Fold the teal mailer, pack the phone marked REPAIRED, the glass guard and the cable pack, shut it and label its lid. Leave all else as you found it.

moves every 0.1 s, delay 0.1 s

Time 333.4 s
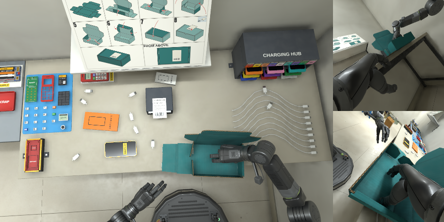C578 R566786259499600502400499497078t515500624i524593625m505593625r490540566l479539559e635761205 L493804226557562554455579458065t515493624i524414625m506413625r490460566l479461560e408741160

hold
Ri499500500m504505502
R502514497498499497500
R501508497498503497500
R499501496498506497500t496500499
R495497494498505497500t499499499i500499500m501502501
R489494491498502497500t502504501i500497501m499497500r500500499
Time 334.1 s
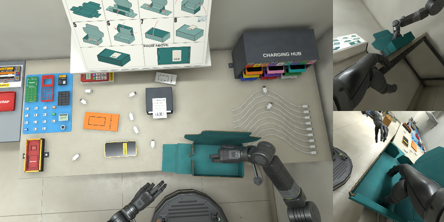C578 R565786259500600502400500502078t513501625i523593625m507595626r490540566l479539559e635761204 L493805226557562554455579458065t515493624i524414625m506413625r490460566l479461560e408741160

R482494487t503509501i500495501m498493499r500500497l500500497
R478495485t502500500i500501500m499498499r500500501l500500501
R477499484r500500501l500500501
R477500484
R477500484
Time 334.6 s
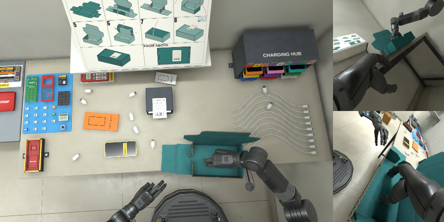C578 R556784252503600500400503504075t515502624i523593626m507593625r490540566l479539559e631763205 L493804226557562554455579458065t515493624i524414625m506413625r490460566l479461560e408741160

R478499484
R484499486
R492499487
R498500489
R500500490
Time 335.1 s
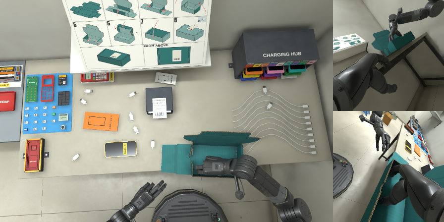C578 R548784246503600500400503504077t515501624i523593625m507593625r490540566l479539559e628765205 L493804226557562554455579458065t515493624i524414625m506413625r490460566l479461560e408741160

R501500491
R501500492
R501500495
hold
hold
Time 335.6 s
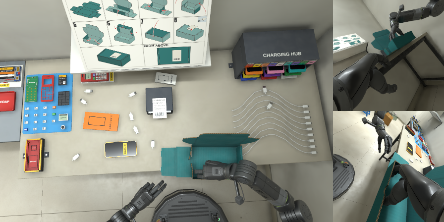C578 R548784242502600500400503504077t515501624i523593625m507593625r490540566l479539559e629766203 L493804226557562554455579458065t515493624i524414625m506413625r490460566l479461560e408741160

hold
R511499510
R521499519
R529499526
R529500526
R529500526
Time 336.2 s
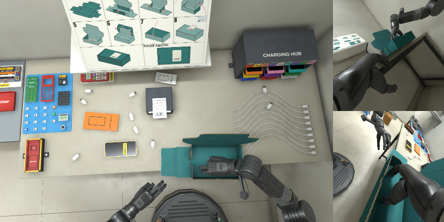C578 R554784247503600500400503504077t515501624i523593625m507593625r490540566l479539559e632763204 L493804226557562554455579458065t515493624i524414625m506413625r490460566l479461560e408741160

R527500524
R518504516
R509508507
R501512501500499500500
R500512499
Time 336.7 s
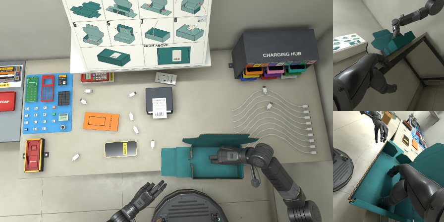C578 R564785257502600500400502504077t515501624i523593625m507593625r490540566l479539559e635761204 L493805226557562554455579458065t515493624i524414625m506413625r490460566l479461560e408741160

R501512499m499501501
Rm499502501
Ri501501500
Rm499503501
hold
Rt501499500m499503502 L500500502
Rm499504502 L499502502500498502500
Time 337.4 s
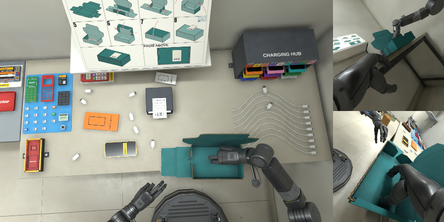C578 R564786257500600501400500503077t515501624i523593625m507592624r490540566l479539559e635761204 L493804226557562554455579458065t515493624i524414625m506413625r490460566l479461560e408741160

Ri502501500 L497507502499496504500
L494513502497494507500
Rm499505502 L491519500496492510500
L488524498494491513500
Rm499506502 L486529492492491515500
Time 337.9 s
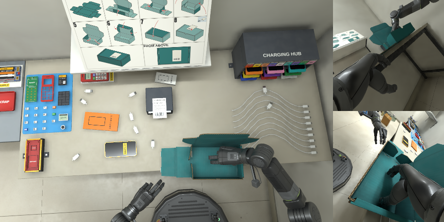C578 R564786257500600501400500503077t515501624i525594625m507592624r490540566l479539559e635761203 L490810226546569556451572451065t515493624i524414625m506413625r490460566l479461560e408742159

L486532486489493517500e500503485
L487534479487495517500e500503482
Rt501499501i499500500m499507503 L490533472485499517500e500502481
L493531466485502515500e500501482
L497526461485505513500e500500482
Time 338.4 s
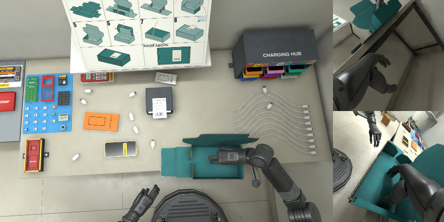C578 R564786257500600501400500503077t515500625i524594625m506592625r490540566l479539559e635761203 L483827216521588543440546435065t515493624i524414625m506413625r490460566l479461560e408743152

Rt501499500m499508502 L501521460485508509500e500500482
L504514461487509506500e499498484
Rm499509502 L506509464489510503500e499497486
L507504468491509501500e499496488
Rt501499499 L507501475493508500500e500497489
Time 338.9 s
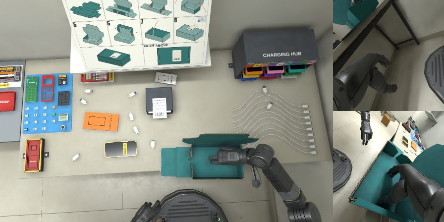C578 R564786257499600501400499503078t515500625i524594625m506592625r490540566l479539559e635761203 L484835196514597521427525437065t515493624i524414625m506413625r490460566l479461560e408743144

Rm499509501 L507499481495507499500e500498491
Rm499510501 L505499488497505499500
L503499494
Rt499501500
hold
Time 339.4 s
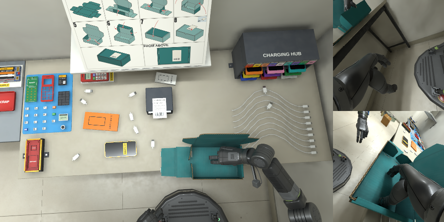C578 R564786257499600501400499503079t516500624i524594625m506593625r490540566l479539559e636761203 L486835189517598514422522441065t515493624i524414625m506413625r490460566l479461560e408742140

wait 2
Rm499510501
Rm499510502
L500500502
L500500504500499500500
Rt499501501 L499501507
Rm499511502 L499501509501498501500e502504497
L498501511502497502500
Rm499511501 L498501512502496502500
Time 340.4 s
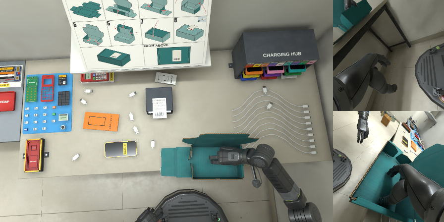C578 R564786257499600501400499503078t515500625i524594625m506593625r490540566l479539559e636761203 L486835190516598515423522440065t515493624i524414625m506413625r490460566l479461560e409742140

L496501516502496502500e503506497
L495502517502496502500e504507496
L495503517502495503500e505509495
Rt498500499 L494504518502495504500e505509496
L493505517501495504500e506510496
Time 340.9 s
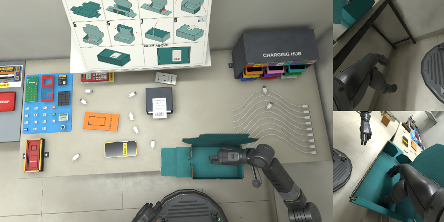C578 R564786257499600501400499503078t515501625i524594625m506593625r490540566l479539559e636761203 L484836197512597520426522436065t515493624i524414625m506413625r490460566l479461560e410745139

L492505517500495504500e506510496
Rm499511501 L492505516499494504500e507511495
L492506515498495505500e507511495
Rt501500500 L493506513497496504500e508511494
L494507510496497503500e508511494
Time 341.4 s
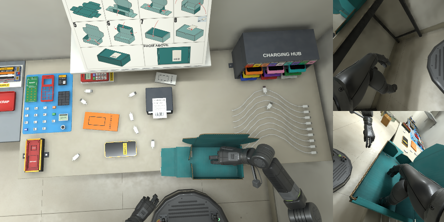C578 R564786257499600501400499503078t514501624i524594625m506593625r490540566l479539559e636761203 L480839205503598520431516430065t515493624i524414625m506413625r490460566l479461560e413750137

L495507508495498502500e509512493
Rm499511501 L497506506494499502500e509512493
L500504505494500500500e510512493
L503503503494501498500e510512493
L505502502494503496500e510511493
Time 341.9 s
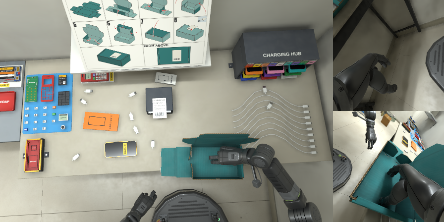C578 R564786257499600501400499503078t514501624i524594625m506593625r490540566l479539559e636761203 L478842207499599512433508427065t515493624i524414625m506413625r490460566l479461560e417756135

L507500501495504494500e510511493
L510496502496505492500e511511493
Rt501499500 L512493502498506491500e511511493
L514490504500506489500e511510493
Rm498511501 L515488505501506488500e511510493
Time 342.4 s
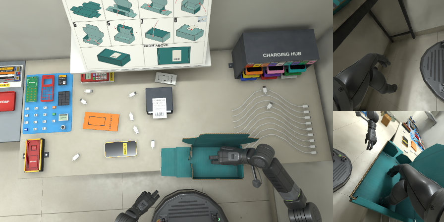C578 R564786257499600501400499503078t514501624i524594625m506593625r490540566l479539559e636761203 L482841208510599504429510431065t515493624i524414625m506413625r490460566l479461560e422761132

Rt502499501 L515484507503505486500e511509494
L514481509506505485500e511509493
L512478511508504485500e510508493
L511477513510503485500e510508493
L509475514511502486500e510508494
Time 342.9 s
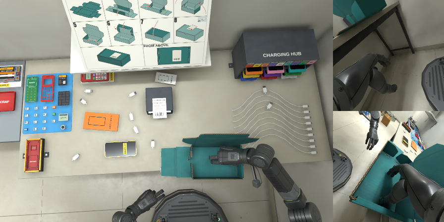C578 R564786257500600501400500503078t515500625i524594625m506593625r490540566l479539559e636761203 L489833211532594510428531438065t515493624i524414625m506413625r490460566l479461560e427766129

L506474515512501486500e510507494
Rt502499499 L504474515513500487500e510506494
L501474515513498488500e509505494
L499476515513497489500e509505494
L496477514512496490500e508505495
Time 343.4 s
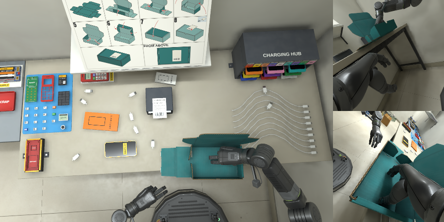C578 R564786257499600501400499503079t516500624i524594625m506593625r490540566l479539559e636761203 L493820218551581527437557448065t515493624i524414625m506413625r490460566l479461560e432769126

L495479513511496491500e507504496
Rt500501500m499511501 L494481512510496493500e506504496
L494483511509496494500e506503497
Rt499501500 L495486509508497495500e505503497
L495490507506497496500e504502498
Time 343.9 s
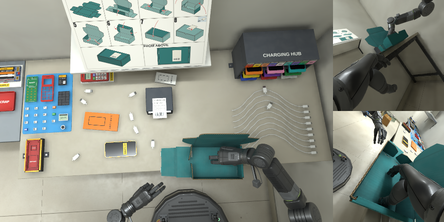C578 R565786257499600501400499503079t516500624i524594625m506594625r490540566l479539559e636761203 L491809224559567544448574457065t515493624i524414625m506413625r490460566l479461560e435771124

L496493505504498498500e503502498
L497496504503498499500e502501498
hold
Rm499511502
Rt499501501
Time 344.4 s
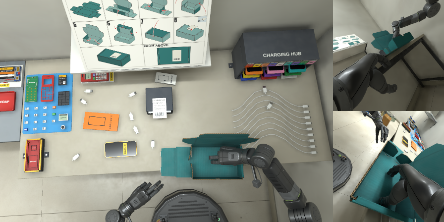C578 R565786257499600501400499503079t516500624i524594625m506594625r490540566l479539559e636761203 L489806226560562551453579461065t515493624i524414625m506413625r490460566l479461560e436771124

Rt498501501
hold
L504498509499501499500
L512495523
L515492530
L513491524
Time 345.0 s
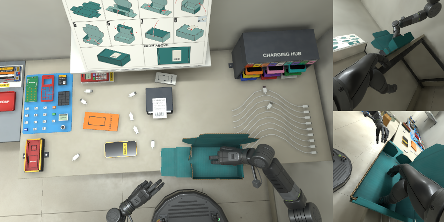C578 R564786257499600501400499503078t515500625i524594625m506594626r490540566l479539559e636761203 L491805229561561550453579461065t515493624i524414625m506413625r490460566l479461560e436772127

Rt498501499 L506487512
Rm499511501 L502480505m501500500
L500473504499502501500e479485506
L498468504498506502500e469477514
L499464507497511503500
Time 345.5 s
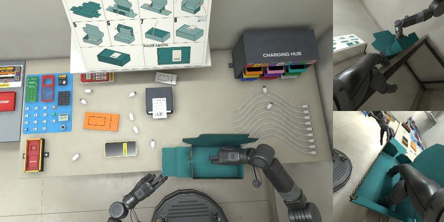C578 R564786257499600501400499503078t514501624i524594625m506594625r490540566l479539559e636761203 L495798235561562550453579461065t515493624i524414625m507413625r490460566l479461560e433772132

L502462509497515504500
Rt501500500 L507463514497518505500
L511464518497520506500
L515466523497520505500
Rt501499500 L519469524498521503500m499499499
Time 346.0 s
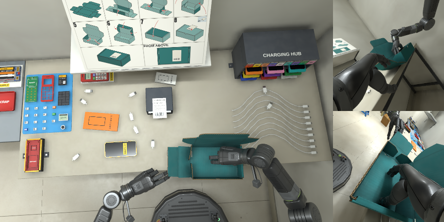C578 R564786257499600501400499503078t514501624i524594625m506594625r490540566l479539559e636761203 L497781239566568531439573471065t515493624i524414625m507414625r490460566l479461560e419760150

L524473524499521501500
L528476525500521500500e522502561
L531480524500519500500m500498500
Rt501500501m499511501 L532484521500516500500
L534489515500512500500m500499501
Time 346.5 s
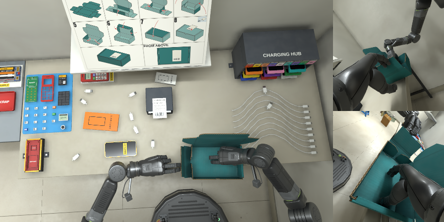C578 R564786257499600501400499503078t515500624i524594625m507593625r490540566l479539559e636761203 L510768250571570505430571494065t515493624i524414625m506414625r490460566l479461560e428759183

L535494509i499499500
Rt501499500 L534500504
L532505502
Rm498511500 L527510501500500501500
L523513501500500504500i500498500e508501508
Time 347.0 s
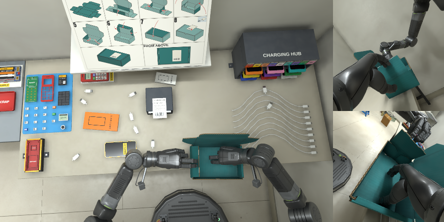C578 R564786257499600501400499503078t515501625i524594625m507593625r490540566l479539559e636761203 L524766253571570499430571500065t515493624i523414625m506414625r490460566l479461560e436761191

L518515501500500509500
L512515501501500516500i501500500
L507515501501500520500
Ri500499500m498511501 L503514501500500521500i500501500m501499500
Rt501499499 L501511501500499517500m501499500
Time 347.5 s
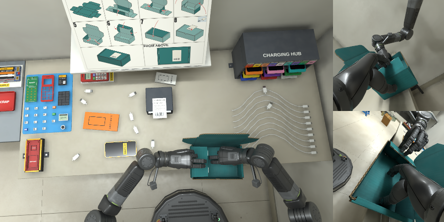C578 R564786257500600501400500503078t515500625i524594625m506594625r490540566l479539559e636761204 L532773253557582499418557501065t515493624i524413625m506413625r490460566l479461560e438758197

L500506501
hold
Rm498511502 Lm500501500
Lm500501501
L500501501500501502500t500496500m500500501
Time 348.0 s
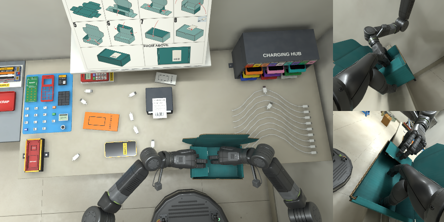C578 R564786257500600501400499503079t515500624i524594625m506594625r490540566l479539559e636761203 L532776253545589500411545500066t515493624i524413625m507412625r490460566l479461560e437754200

Rt501500501 L502502503500501507500t500490500
L505503504500500514500t500487501
L506504504499500519500t500488500m500500499
L506505503500500521500t500490500
L505506502500500520500t500501500i500502500m499502500
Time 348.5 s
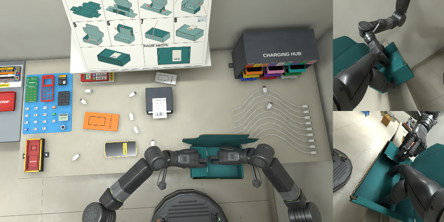C578 R564786257499600501400499503078t515500625i524593625m506594625r490540566l479539559e636761203 L532777254531595499405531500054t515482625i524413625m507411626r490460566l479461560e439750205

L504506501500500519500t500498499i500504500m499504500r500500498l500500499e512480520
Rm499510502 L503505501500500517500t500496499i500506500m500506500l500500498
L501504502500500514500i500504500m500504500r500500497
L500504501500500510500t500494499i500503500l500499498
L498503501500500507500t500494499i500502500m500502500
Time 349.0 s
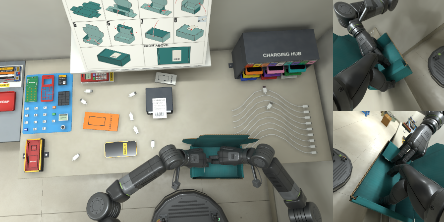C578 R564786257499600501400499503078t515500625i524593625m506594625r490540566l479539559e636761203 L533779254502600499400502500048t515480624i524418625m506416625r490460564l479461558e445742214

L497503501t500494499i500502500
L496503501500500499500t500494500i500503500m500503500r500499499
L496503501500500496500i500504500l500500499
L496503501500500494500t500495500i499505500m500504500
Rt500500499 L497502501500500495500t500495499i499506500m500504500r500500499
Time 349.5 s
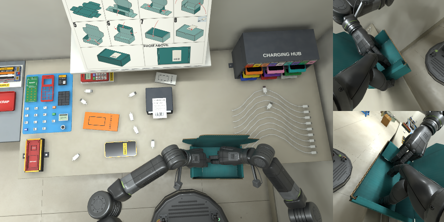C578 R564786257499600501400499503078t515500625i524593625m506594625r490540566l479539559e636761203 L532781254498600499400498500042t515475624i524419625m506418625r490459563l479460557e445741215

Rm498510501 Lt500494499m500504500
Lt500493498i500506499m500504499
Lt500492498i500506499m500504499
Lt500490498i500507499m500504499r500500499l501500499
Rt500500501 Lt500489498m500504500
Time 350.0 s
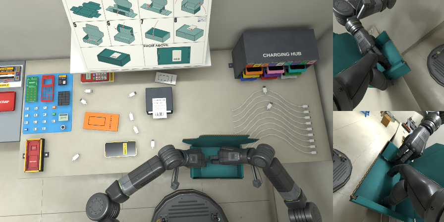C578 R565786257499600501400499503078t515500624i524593625m506594625r490540566l479539559e636761203 L532781254502600500400502500035t515473623i523423625m506422625r490459562l478460556e444742213

Lt500488497i499506499m500504499
L500500501t501487496i499507499m500504499r500499499
Lt501486496i499507499m500505499l500499499
Lt501485496i500507499r499499499
Lt501484495i500507499m500504499r499500499
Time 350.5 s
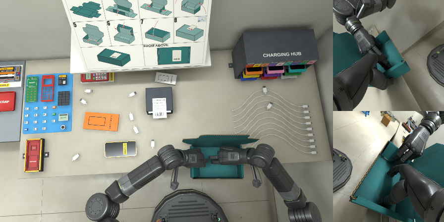C578 R564786257499600501400499503078t515500625i524593625m506593625r490540566l479539559e636761203 L531781254502600500400502500028t515470623i523428625m506427624r490459561l479460555e444742213

Rt499500500 Lt501482495i500507499m500504499l500500499
Lt501482494m500504499r500500499
Lt501480494i499507499m500504500r500499498l500500499
Lt501479493i499507499m500504500l500500499
Rt499501500 Lt501481494r500499498l500499498
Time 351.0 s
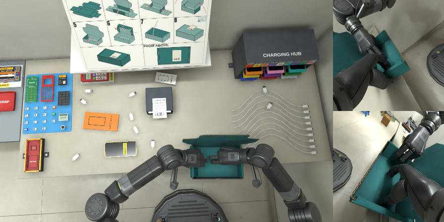C578 R564786257499600501400499503078t515500625i524593625m506593625r490540566l479539559e636761203 L531781254502600500400502500021t515468623i523432624m506431623r490458559l478459554e444742213

Lt500486496i500503499m500501500r500499498
Rm499511501 Lt499492498i501500500m500497501r500499498l500499498
Rm499512501 Lt499495499i500498500m500495501
Lt499497499i500498500m500495501
Lt499498499i500497500m500498500r500500501l501501501
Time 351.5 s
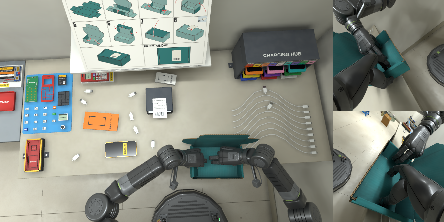C578 R564786257499600501400499503078t515500625i524593625m506593625r490540566l479539559e636761203 L531781254502600500400502500022t515468624i523432624m506431624r490457556l478458551e444742213

Lt499498499m500499500r500501502l501501502
Rt500501499 Lt499496499r500501503
Lt500490498i500501501m500502500r500501501
Lt500484496i500504500m500504499
L501502501t502475492i499509499m499509498r500500499
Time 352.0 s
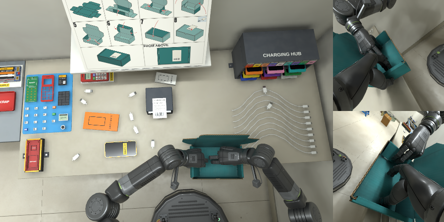C578 R565786257499600501400499503078t515501624i524593625m506594625r490540566l479539559e636761203 L531781254502600500400502500028t515472624i523429625m506428625r490458559l478459553e444742213

L501503502500500499500t503469487i499513497m499512496r500499499l500500499
Rm498510501 L502504502t503469487r500499498
Rt499500501 L503504502t502469487i499510497m500508497l500499498
L503505501500500500500t502471488
Rt500499501 L503506501500500501500
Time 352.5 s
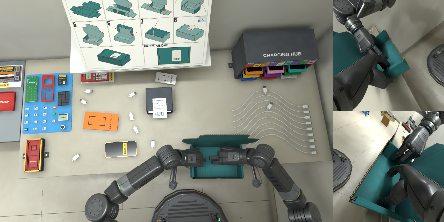C578 R564786257499600501400499503077t515501624i524593625m506593625r490540566l479539559e636761203 L530781254502600500400502500015t516466623i523435624m506435623r490457557l478459552e443743213

Rm499512501 L503506501500501503500
L503507501499501504500
R500511500 L503507501499500504500
L502507501499500504500t501472488
Rt500498499 Lt503472488i499511497m500508498
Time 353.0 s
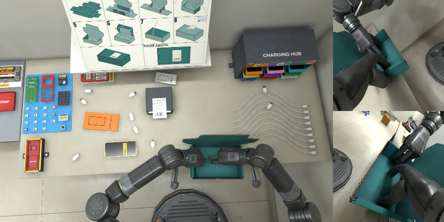C578 R564786257500600501400500503076t514502625i524593625m506593625r490540566l479539559e636761203 L530782254498600500400498500015t516465623i523436624m506435623r490457556l478458551e444742214

Rt501497499m500512501
hold
Rt501499500m500512502 L501507501500500501500
Rt500501500
hold
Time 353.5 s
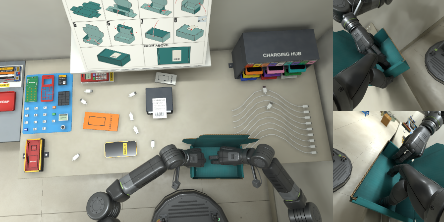C578 R564786257499600501400499503079t515499624i524593625m506594625r490540566l479539559e636761203 L530781254496600500400496500015t516466623i524436624m506436623r490457556l478458551e445741214

L501507501499500501500
hold
hold
L501505501499500502500
L501502501499500504500
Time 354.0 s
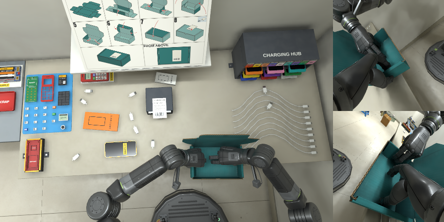C578 R564786257499600501400499503078t515500624i524593625m506594625r490540566l479539559e636761203 L530781254496600500400496500015t516466623i524436624m506436623r490457556l478458551e445741215

L500501501500500505500
L500499501500501504500
hold
hold
Rt499500501 L501499501500500501500
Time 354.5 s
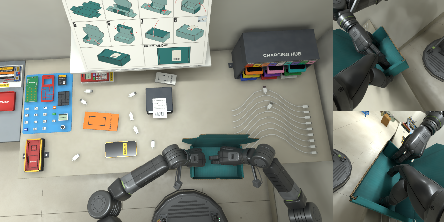C578 R565786257499600501400499503078t515500624i524593625m507594625r490540566l479539559e636761203 L530781254491600500400491500011t516463623i523437624m506437623r490457556l478458551e446740216

hold
Lt502472487i498512497m499509497
Rm499512501
L502499501
Rt499500499 Lt503473487i499508497
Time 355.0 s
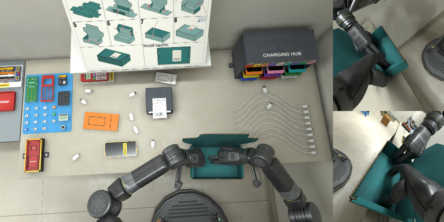C578 R564786257499600501400499503078t515500625i524593625m507593626r490540566l479539559e636761203 L529781254489599499401489500005t516461623i523441624m506441622r490457556l478458551e446739216

Lt503473487m500505498
Rm498512500 L503500501t502476489i499506498m500503499
L503503500500500498500t502478490i500504498m500502499
L503506500t501480492m500501500
Rt501500500 L503508500t501481492i500503499
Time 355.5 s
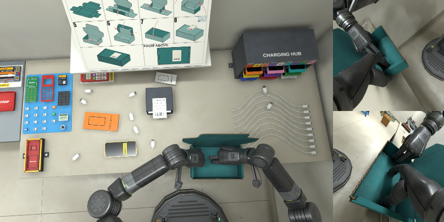C578 R564786257499600501400499503078t514500624i524593625m506594625r490540566l479539559e636761203 L529781254489599500401489500005t516461623i523442624m506441622r490457556l478458551e446739216

L503511500499500498500t501482492i499502499
L503513500t501482493m501500500
L502514500499499498500m500500499
L502515500t501482493
Rt502500500m499511501 L501516500498500499500
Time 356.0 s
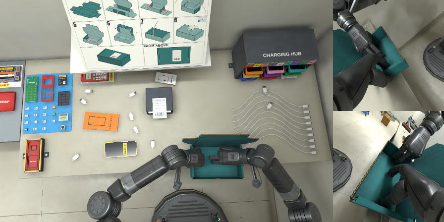C578 R564786257500600501400499503078t514500624i524593625m506594625r490540566l479539559e636761203 L530782254492600501400492500006t516463624i522443623m506442622r490457555l478458551e446740215

Rt502500501 Lm500500501
Rm500511502
hold
Lt501481493
hold
